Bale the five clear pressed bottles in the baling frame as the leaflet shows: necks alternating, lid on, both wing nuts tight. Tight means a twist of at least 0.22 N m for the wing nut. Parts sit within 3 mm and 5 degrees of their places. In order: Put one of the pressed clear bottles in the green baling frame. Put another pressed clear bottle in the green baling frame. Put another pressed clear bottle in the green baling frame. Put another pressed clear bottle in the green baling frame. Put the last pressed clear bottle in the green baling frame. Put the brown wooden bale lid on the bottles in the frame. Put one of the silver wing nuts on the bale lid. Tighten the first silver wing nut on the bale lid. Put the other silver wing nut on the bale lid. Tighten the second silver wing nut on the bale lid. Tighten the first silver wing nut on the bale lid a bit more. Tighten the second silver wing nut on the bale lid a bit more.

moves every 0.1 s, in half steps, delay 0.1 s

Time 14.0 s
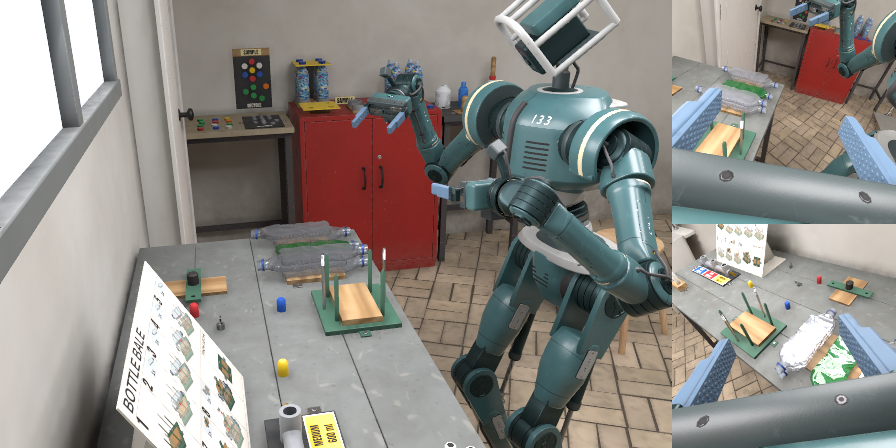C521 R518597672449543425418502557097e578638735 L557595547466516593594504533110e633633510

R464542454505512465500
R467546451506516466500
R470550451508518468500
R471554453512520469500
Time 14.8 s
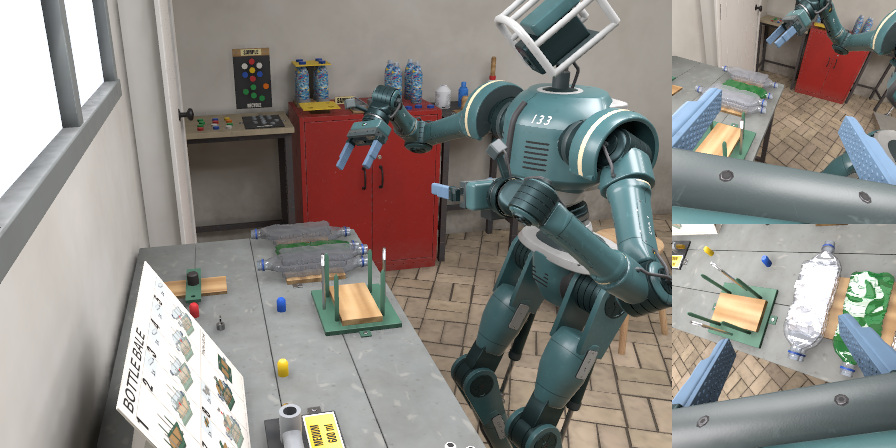C521 R506618654456572447442522579097e563618740 L557595547466516593594504533110e633633510

R484558460522528485500
R485558461523528486500
R487560463523528486500
R487560463521528488500
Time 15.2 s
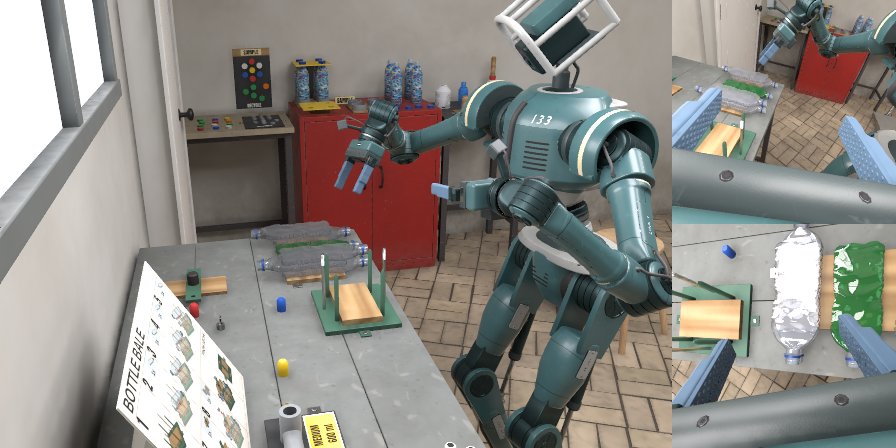C521 R503631645456584469462514592097e549622725 L557595547466516593594504533110e633633510

R489564463521526488500e462512428
R492580469519522490500e474500456
R493594476514516492500e492508474
R497586489
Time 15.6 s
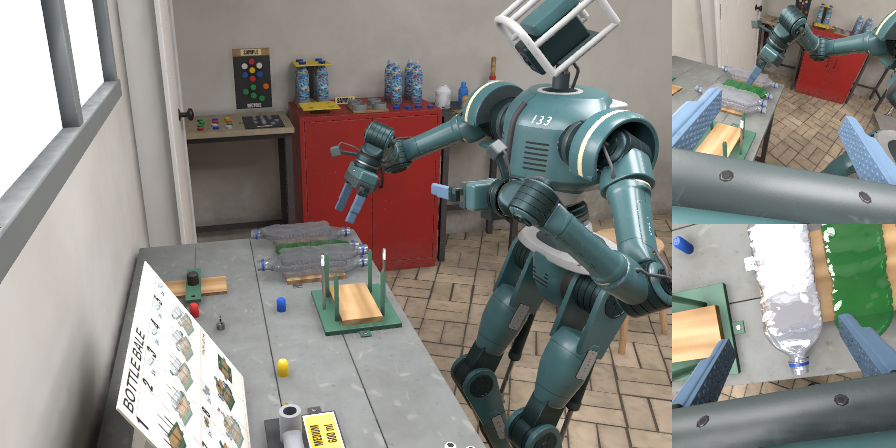C521 R500646638459591490480501598097e541625711 L557595547466516593594504533110e632633510

R502566496501502499500
R501536501
R500512500
hold
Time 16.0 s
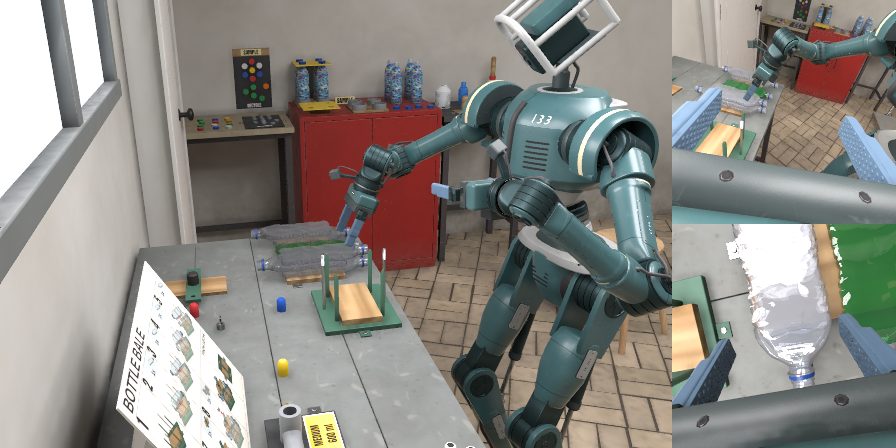C521 R500658637460591493482500598097e543629710 L557595547466516593594504533110e633633510

hold
R475502497
R446506493
R424510490
R414514488
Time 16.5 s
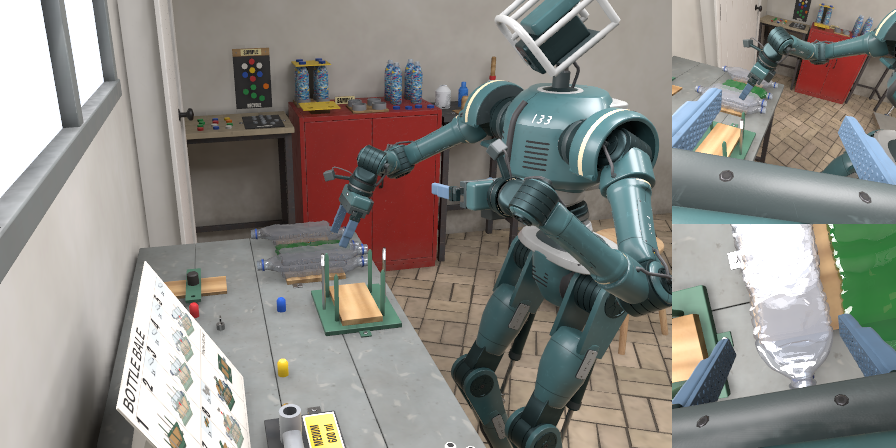C521 R495659637460591493482500598097e542628709 L557595547466516593594504533110e633633510

R415518490500500500500
R425524491
R453532495
R483534497
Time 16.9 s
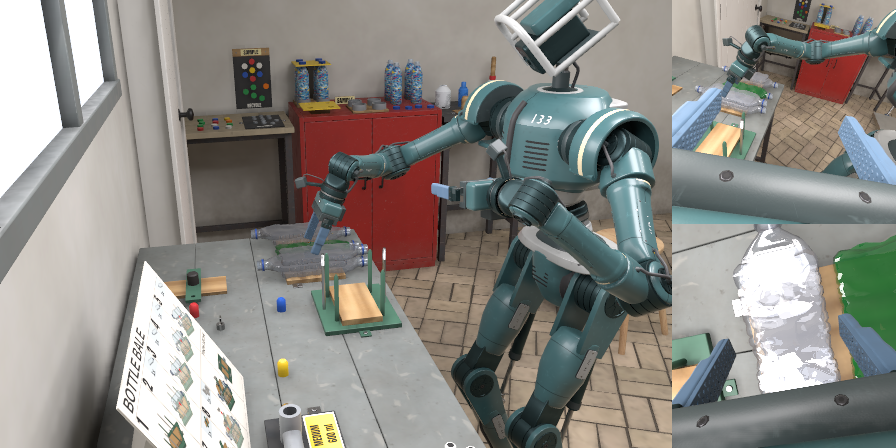C521 R478663635461592493482500598097e538627701 L557595547466516593594504533110e633633510

R500524500
R500508500500500500500
hold
R500500500500500500497
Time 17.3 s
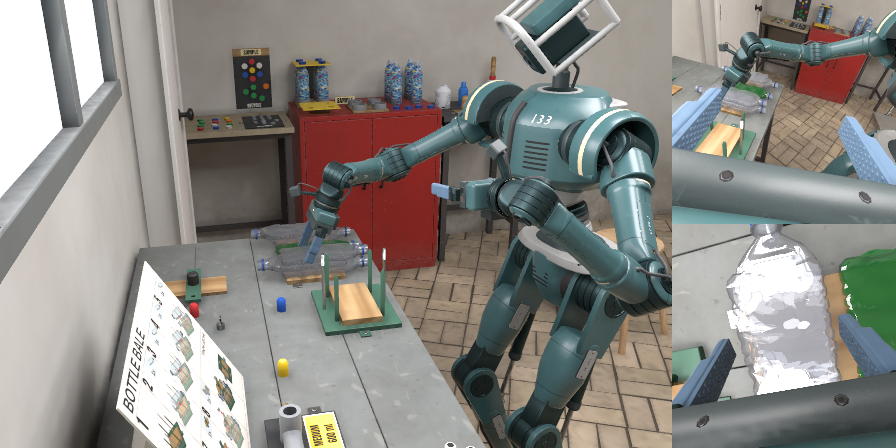C521 R476667634461592493482500598097e539628700 L557595547466516593594504533110e633633510

R500500500500500500496
hold
R500500500500500500497
hold
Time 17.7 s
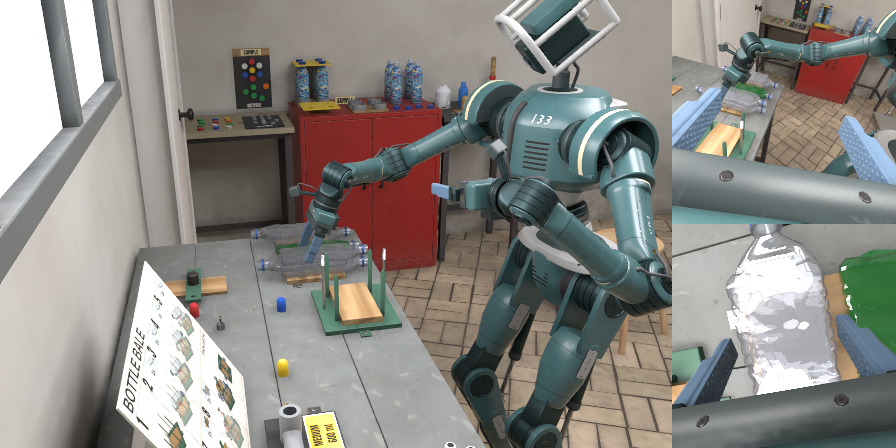C521 R476667634461592493482500598093e539628700 L557595547466516593594504533110e633633510

R500500500500500500497
hold
R500500500500500500497
hold
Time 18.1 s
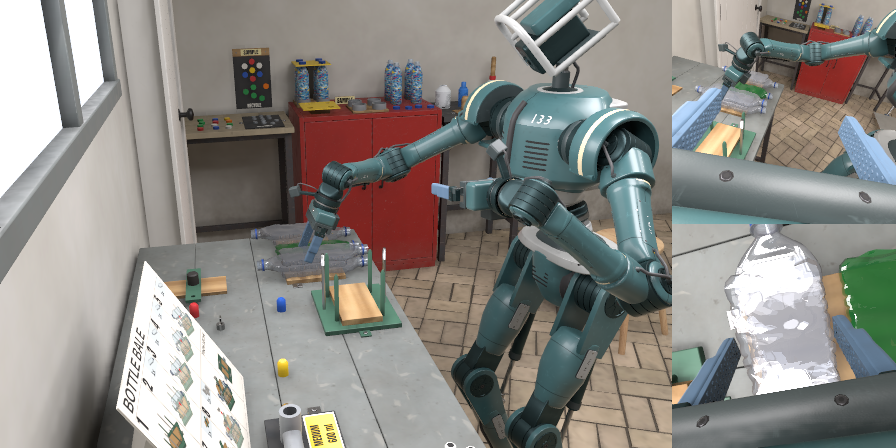C521 R476667634461592493482500598086e539628700 L557595547466516593594504533110e633633510

hold
hold
R500500500500500500497
R500500500500500500496
hold
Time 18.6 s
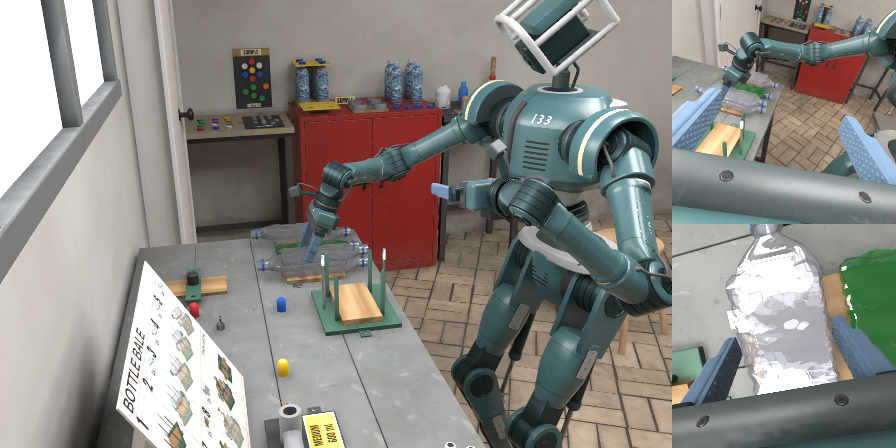C521 R476667634461592493482500598083e539628700 L557595547466516593594504533110e633633510

hold
R500476500500490500500
R501450499500480500500
R501426499500472500500
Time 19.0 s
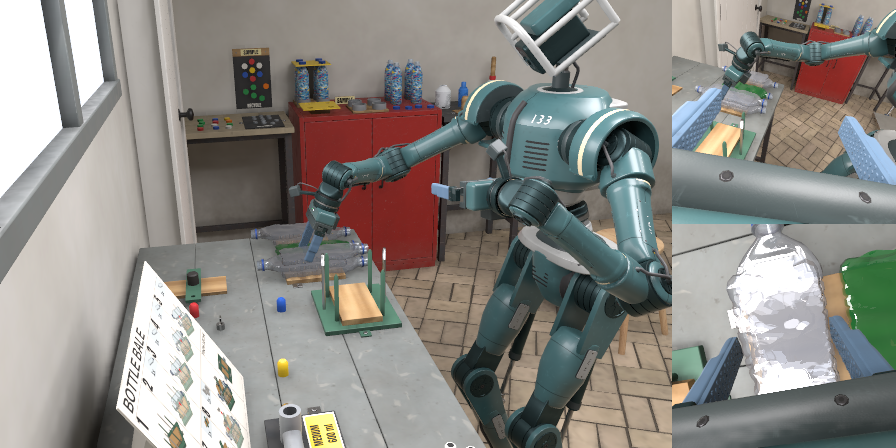C521 R476664634461592491478500597081e538626701 L557595547466516593594504533110e633633510

R502414496500466500500
R503412492501464501500
R507422487501464501500
R513438476500462500500
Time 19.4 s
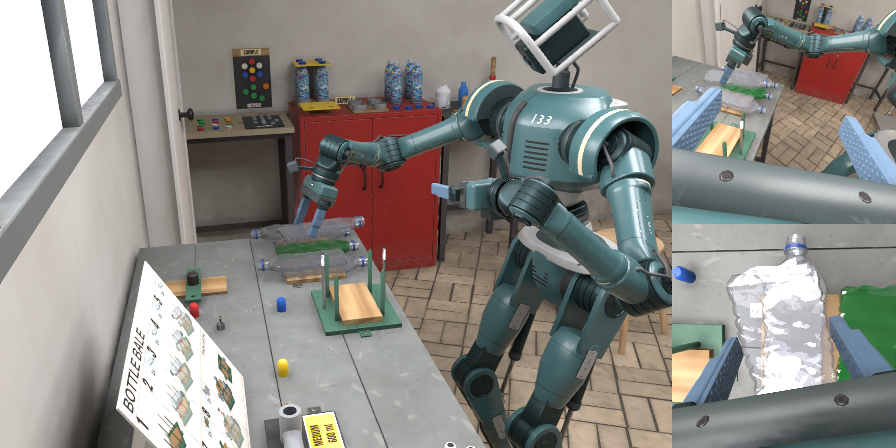C521 R476647633464592482455500589081e534618703 L557595547466516593594504533110e633633510

R518454466500462500500
R524472455500464500500
R527486447500464500500
R530494441500464500500
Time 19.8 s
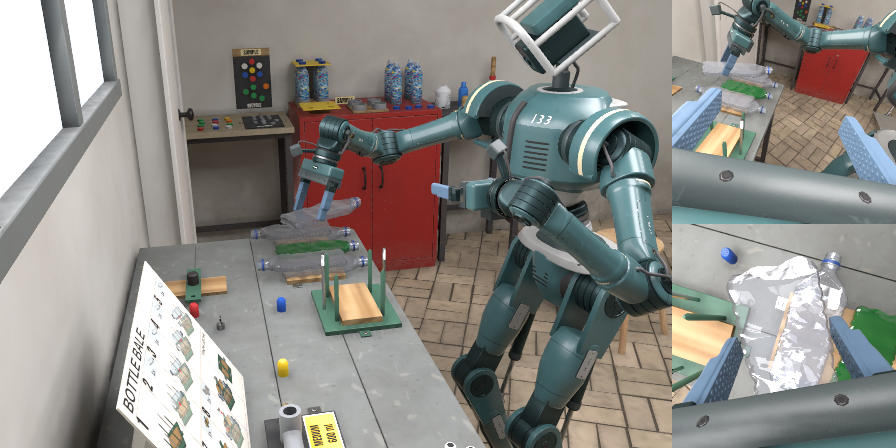C521 R480638627470592474435500576081e533616701 L557595547466516593594504533110e633633510

R532496441500464500500
R532498441500462500500
R532498441499462501500
R532498441499464499500
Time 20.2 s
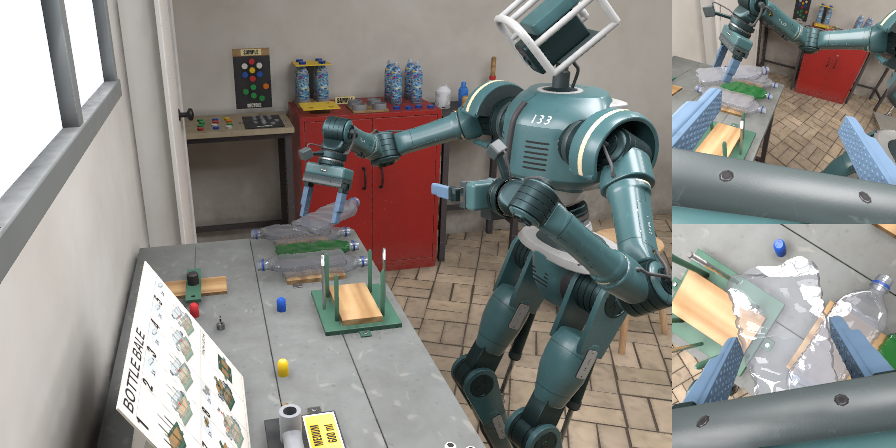C521 R486637614478592467417500555081e531615694 L557595547466516593594504533110e633633510

R532496441500464500500
R532496441500464500500
R532496441499464501500
R532498441499462501500
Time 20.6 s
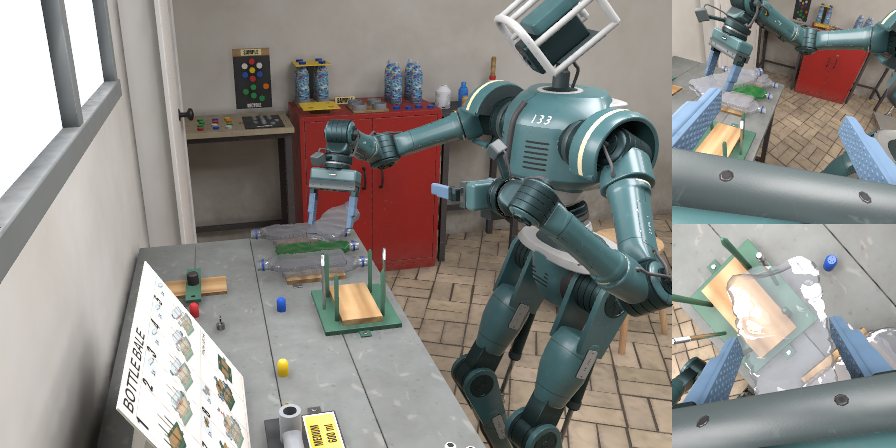C521 R493637601488592462405501531081e529614685 L557595547466516593594504533110e633633510

R532498441500462500500e500498450
R532496441500464500500e500496445
R532500444500464500500
R531514448500466500500
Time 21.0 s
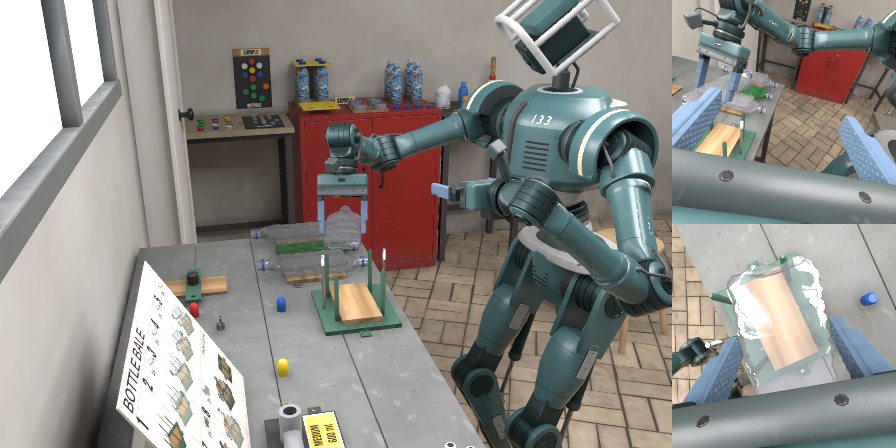C521 R500636589499591460400501503081e529613675 L557595547466516593594504533110e633633510

R528530454500470500500
R516546471499482501500
R504548490
R500532500500500500500
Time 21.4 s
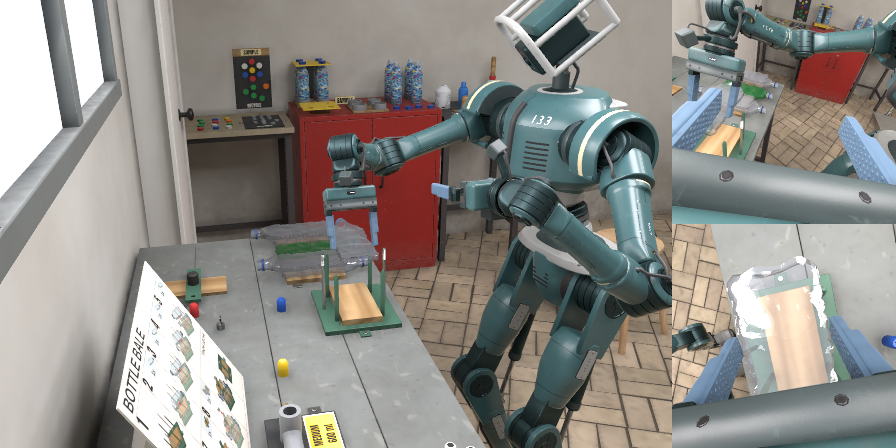C521 R505643579508591460402500482081e531615667 L557595547466516593594504533110e632633510

hold
R500500500
hold
hold
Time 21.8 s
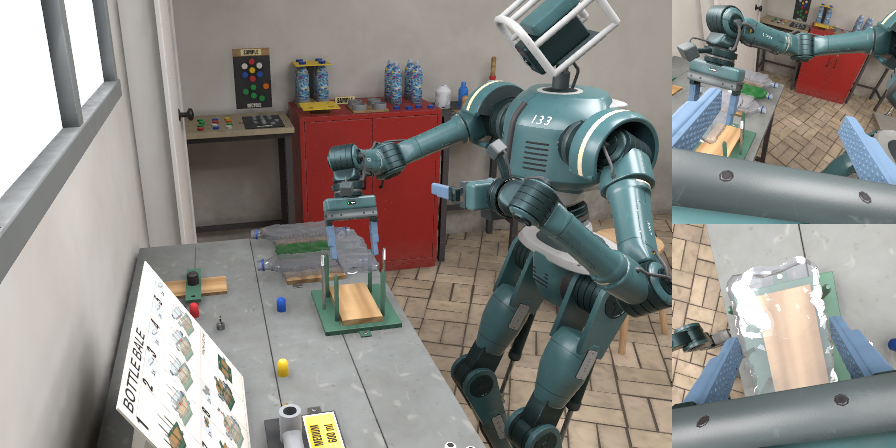C521 R505646579508591460402500482081e531616667 L557595547466516593594504533110e632633510

hold
R503520500
R504544499501500501500
R504570499
R501582499
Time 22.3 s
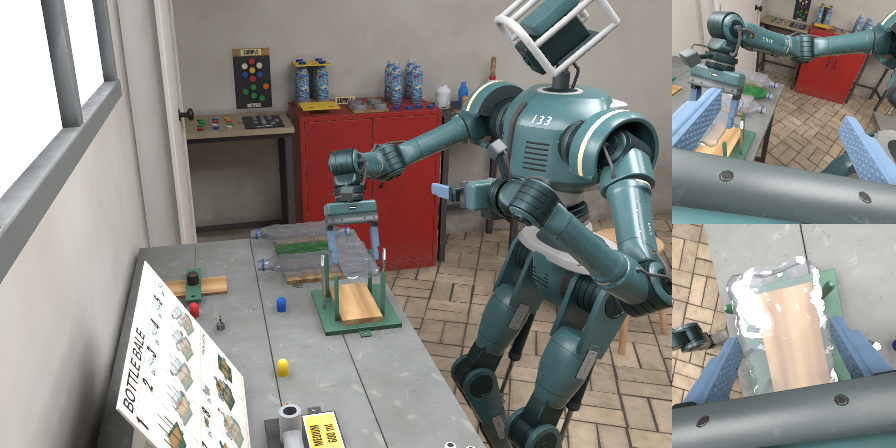C521 R506650579507592461402500482081e532618668 L557595547466516593594504533110e632633510

R500582500
R499572499
R499554499500502500500
R500536500
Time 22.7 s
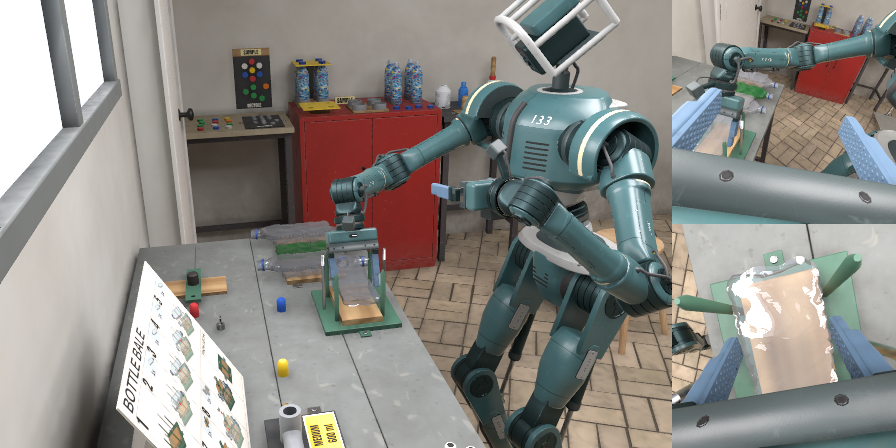C521 R506667579507592461402500482081e534624668 L557595547466516593594504533110e632633510

R500518500
hold
hold
hold
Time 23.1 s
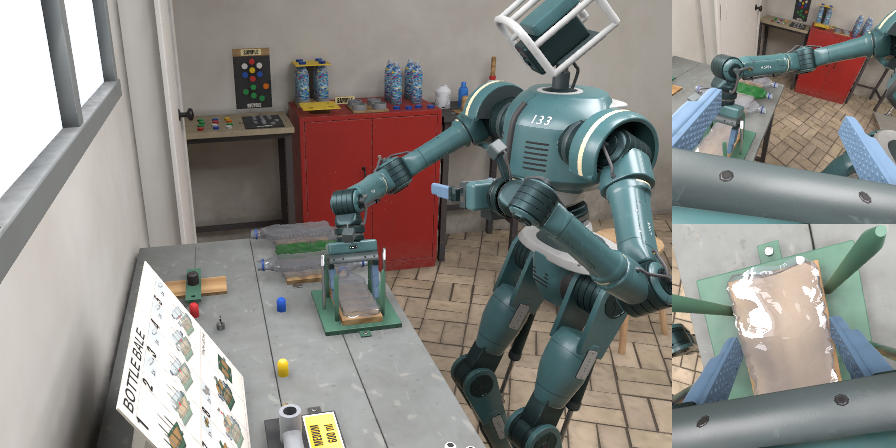C521 R506672579507592461401500483081e535626668 L557595547466516593594504533110e632633510

R500500503
R500502503503498500512
hold
hold
hold
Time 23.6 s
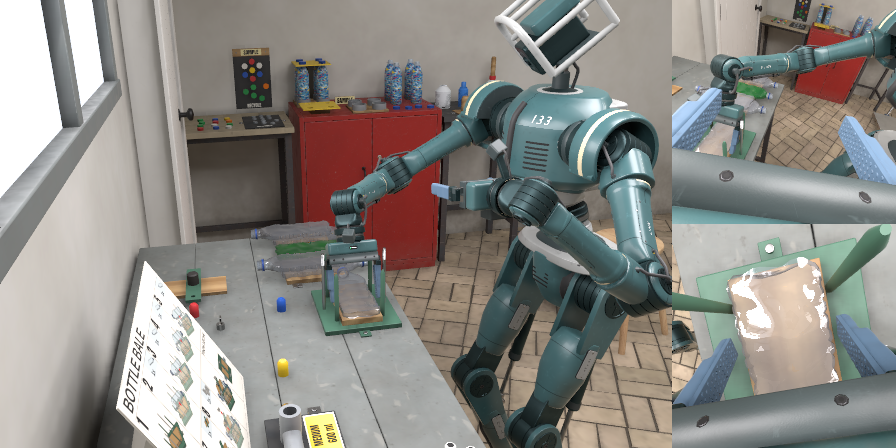C521 R506672580507592462402500482093e535626667 L557595547466516593594504533110e632633510

R500494500
R500472500500504500500
R497442500500510500500e493486504
R497412500500514500500
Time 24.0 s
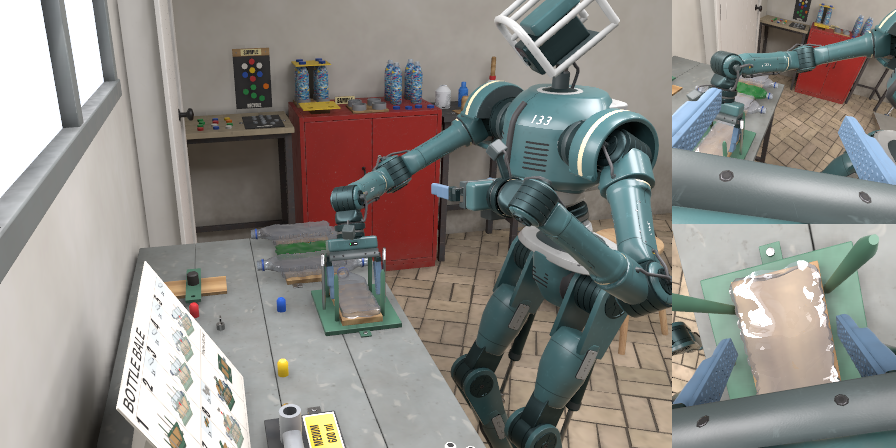C521 R506668580506592462401500484093e535625668 L557595547466516593594504533110e632633510

R499396501500516500500
R496390507500520500500
R490396513500524500504
R474424528500530500500
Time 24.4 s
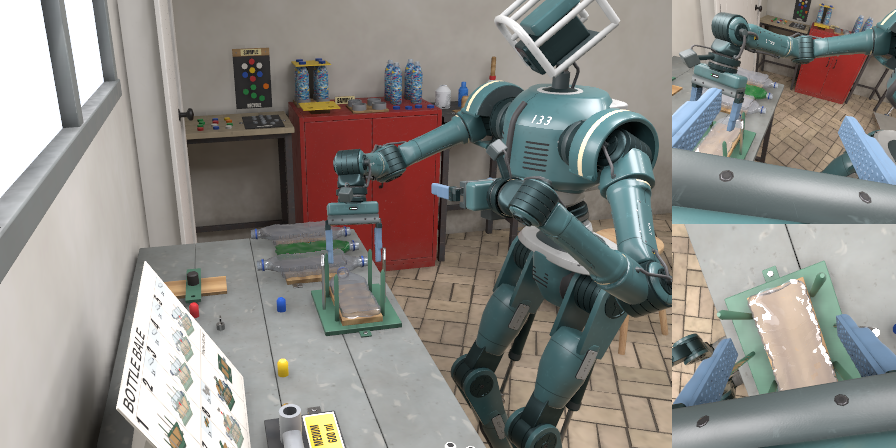C521 R505646580501592461400500498094e531618668 L557595547466516593594504533110e632633510

R464458543500536500500
R455486554499538499500
R449500557499540499500
R449506557500540500500
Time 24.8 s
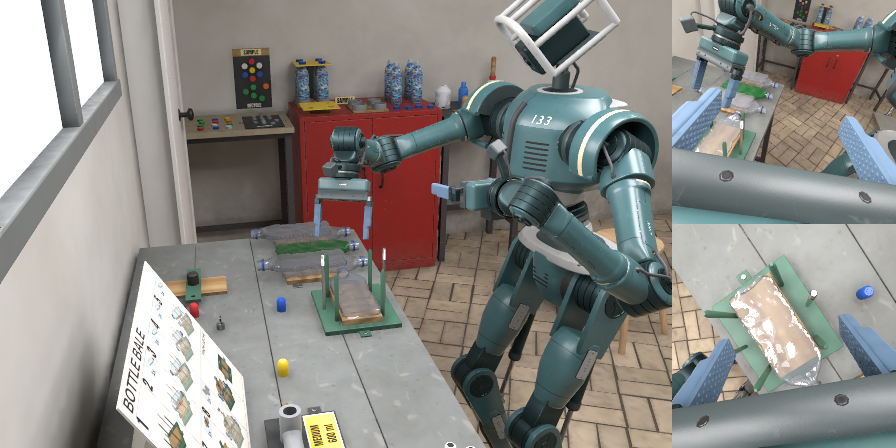C521 R497638590490592462403500524097e529614674 L557595547466516593594504533110e632633510

R451506558500538500500e502508534
R452506560500538500500
R449506560500540500500
R449504560500540500500
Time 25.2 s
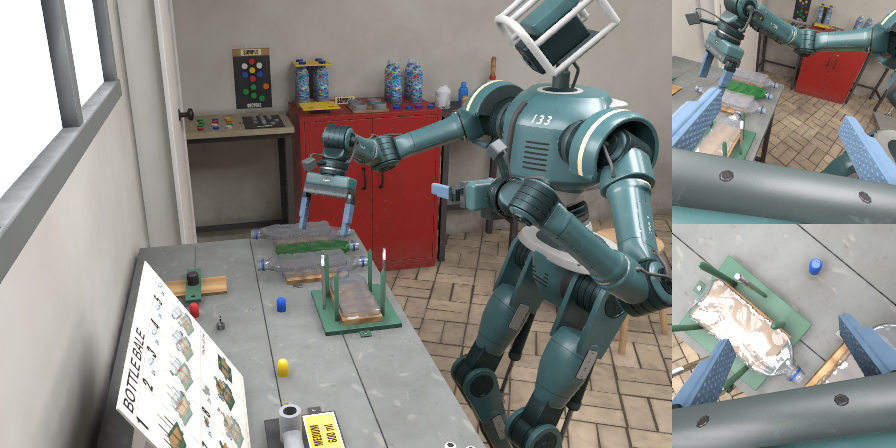C521 R486639602480592466414500551097e530615683 L557595547466516593594504533110e633633510

R449504560500538500500
R452506560500538500500
R451506561500540500500
R451504561500540500500
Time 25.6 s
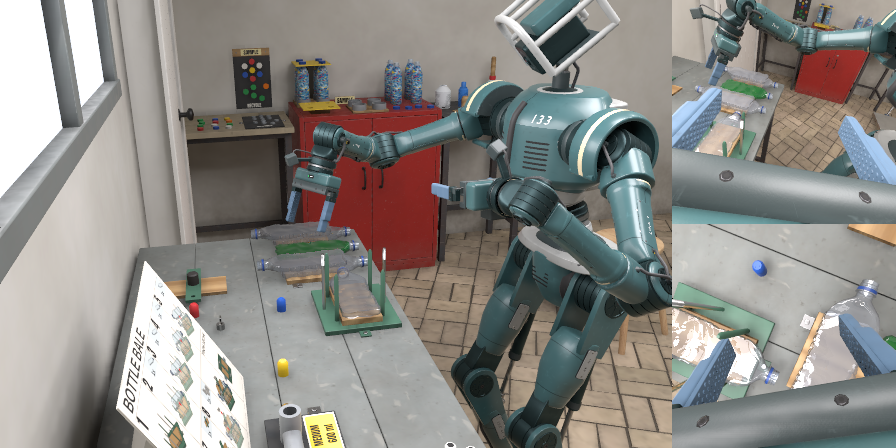C521 R476640615471592473432500574097e530615689 L557595547466516593594504533110e633633510

R451506558500538500500
R455516554500538500500
R462530547500538500500
R472558535500538500500
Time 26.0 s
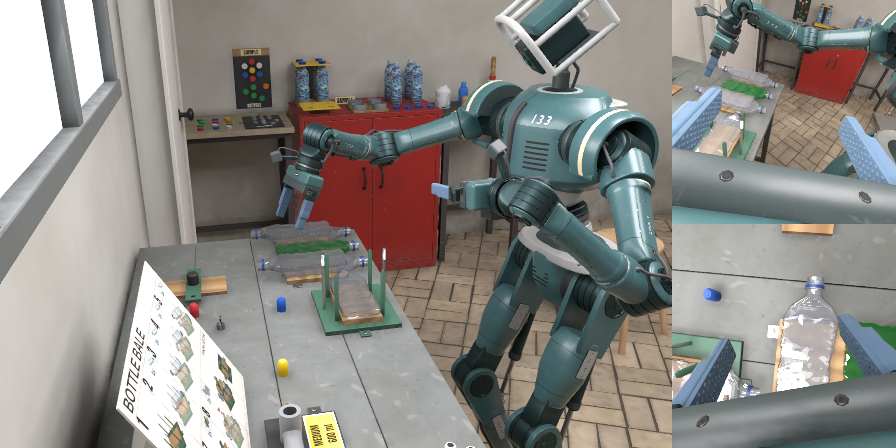C521 R465644629464592484459500591097e531615693 L557595547466516593594504533110e633633510

R483580522500538500500
R493580510500530500500
R498564504499520501500
R500536500499510501500
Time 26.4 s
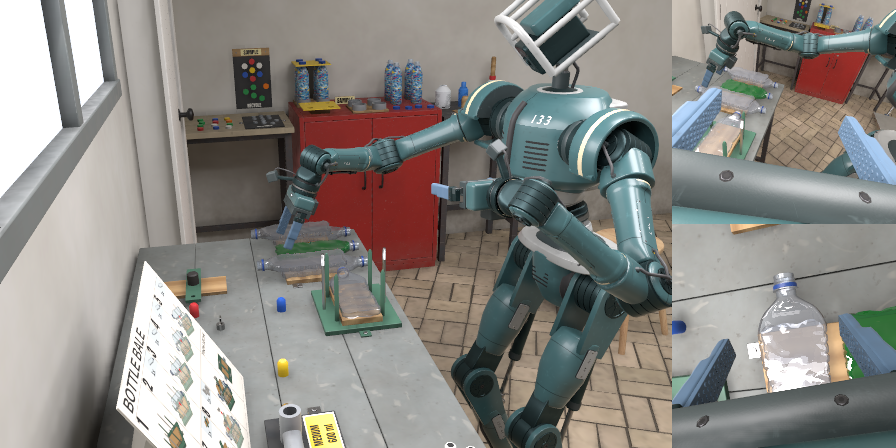C521 R463658632461592492479500598097e532620693 L557595547466516593594504533110e633633510

R500512500500504500500
hold
hold
R524508505
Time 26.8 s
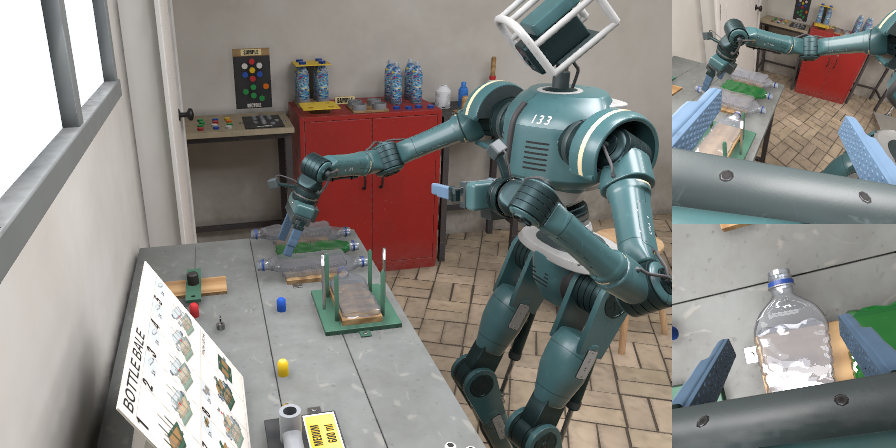C521 R463661632461592493482500598097e533622692 L557595547466516593594504533110e633633510

R546518511
R559530515
R556536515e526530536
R537540509
